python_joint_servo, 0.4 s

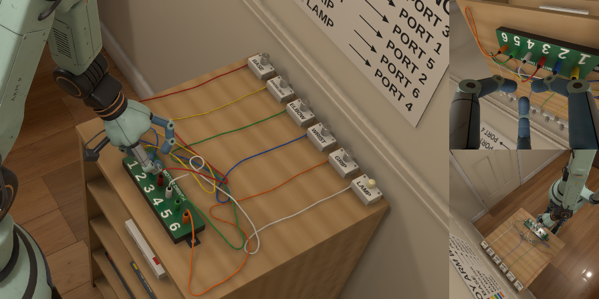R joints -29 18 144 -91 39 50, 334 39 116, 42 -42 -81, 45 87 -22, 24, tips 0 -20 133, 17 10 133, -17 10 133. Torso joints 264. Base. Camera -102 -643 1249, 40 45 -80, 84 -54 11
arm.servo_j([-0.510, 0.310, 2.514, -1.594, 0.675, 0.866])
arm.gripper.move(0.024)
arm.move_thumb(0.000, -0.020, 0.133)
arm.move_index(0.017, 0.010, 0.133)
arm.move_middle(-0.017, 0.010, 0.133)
torso.move(0.264)
base.move(0.000, 0.000, 0.000)

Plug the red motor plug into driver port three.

arm.servo_j([-0.316, 0.126, 2.484, -1.098, 0.398, 0.233])
arm.gripper.move(0.025)
